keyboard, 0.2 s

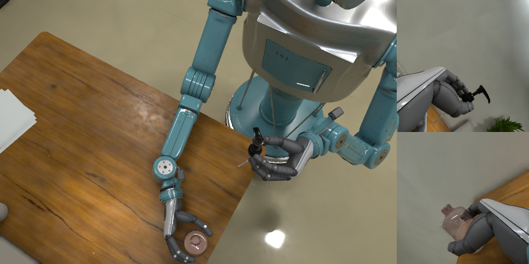R 2 904 85, 81 14 -58, -58 0 -81, 63, tips 15 8 124, 21 86 125, 4 86 125. L 123 642 243, -93 -35 14, 13 5 99, 22, tips 15 -26 124, 21 -63 125, 4 -63 125. Camera 950, 0 91 41, 100 0 0

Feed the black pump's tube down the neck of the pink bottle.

R> d12 f2 s9 x9 thumb 0 3 0 index 0 -3 0 middle 0 -3 0 L> x14
